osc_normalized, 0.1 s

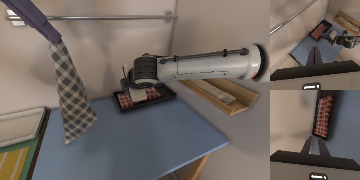R 616 39 147, 73 25 -64, -59 -24 -77, 30. L 478 202 385, 48 -29 -83, -35 -93 12, 2. Base. Head 0 32. Camera 160 0 427, 85 0 -53, 0 -100 0

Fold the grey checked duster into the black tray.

[0.000, 0.000, 0.000, 0.000, 0.000, 0.000, 0.53, 0.000, 0.000, 0.000, 0.009, 0.000, -0.028, 1.00, 0.000, 0.000, 0.000, 0.000, 0.000]
